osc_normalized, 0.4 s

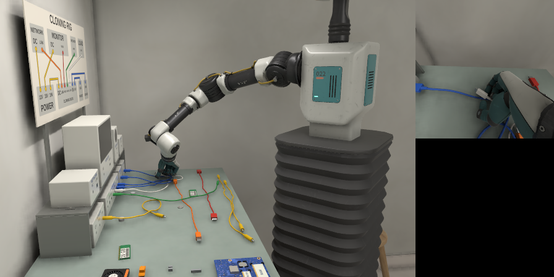R 161 -679 -3, 19 -36 -91, -93 -36 -6, 10, tips 18 29 107, 18 64 108, 7 43 74, -10 40 66, -22 39 60. Base. Camera 1101 370 470, -75 -62 -21, -64 77 0

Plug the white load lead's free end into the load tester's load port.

[-0.007, 0.001, 0.061, -0.005, 0.005, 0.017, 0.78, 0.000, 0.000, 0.000, 0.000, 0.000, 0.000, 0.000, 0.000, 0.000, 0.000, 0.000, 0.000, 0.000, 0.000, 0.000, 0.000, 0.000, 0.000]
